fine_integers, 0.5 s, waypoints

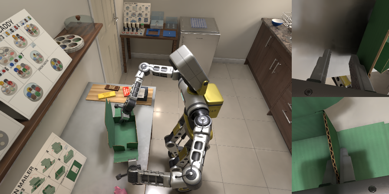R 542 -82 18, 47 6 -88, 6 -100 -3, 2. L 455 291 58, 5 -64 -77, 5 -77 64, 32. Base. Camera 416 799 1156, -6 -70 -71, -100 9 0
54230,-8200,1827,-30017,-848,-7448,228,45536,29102,5845,24450,835,330,3247,0,0,0

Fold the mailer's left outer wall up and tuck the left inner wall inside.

54233,-8180,1435,-30332,-985,-7503,22,48369,25784,8986,24367,762,454,6201,0,3,2
